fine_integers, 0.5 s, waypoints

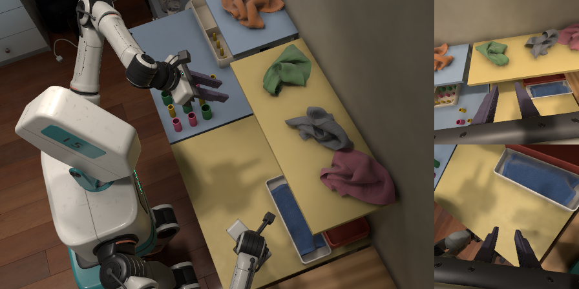R 382 -204 134, 7 36 -93, 39 -87 -31, 38. L 442 109 456, 69 -1 -72, 0 -100 1, 39. Base. Camera 267 -600 1515, 9 46 -88, 93 -35 -9
38219,-20421,13447,-27366,-5393,-1931,3842,44177,10937,45601,29068,18,11656,3921,0,0,0

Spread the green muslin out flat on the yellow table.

38224,-20431,13418,-27345,-5416,-1895,3842,46680,11268,46973,29149,-9,11667,4314,23,1,-3
